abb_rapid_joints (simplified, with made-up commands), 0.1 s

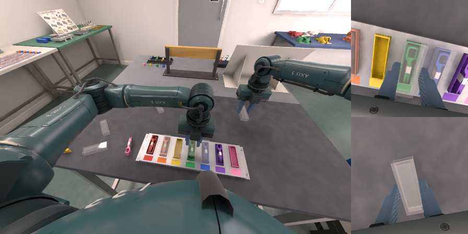R joints 97 25 -110 63 -76 78 31, 587 -191 78, -1 0 -100, 7 -100 0, 30. L joints 76 19 -84 107 -102 96 90, 377 13 63, 1 1 -100, 5 -100 -1, 30. Torso joints 391. Base. Head 13 46. Camera 108 18 470, 68 16 -72, 22 -97 0
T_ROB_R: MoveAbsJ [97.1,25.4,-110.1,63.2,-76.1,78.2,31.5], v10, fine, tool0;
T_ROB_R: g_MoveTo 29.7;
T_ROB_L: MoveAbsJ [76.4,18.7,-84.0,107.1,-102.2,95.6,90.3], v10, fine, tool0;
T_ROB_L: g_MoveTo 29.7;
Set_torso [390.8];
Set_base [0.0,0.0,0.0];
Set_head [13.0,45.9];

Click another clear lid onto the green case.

T_ROB_R: g_MoveTo 20.7;
T_ROB_L: MoveAbsJ [76.2,18.7,-84.2,107.5,-102.4,95.5,90.7], v20, fine, tool0;
T_ROB_L: g_MoveTo 21.3;
Set_base [0.2,0.3,0.0];
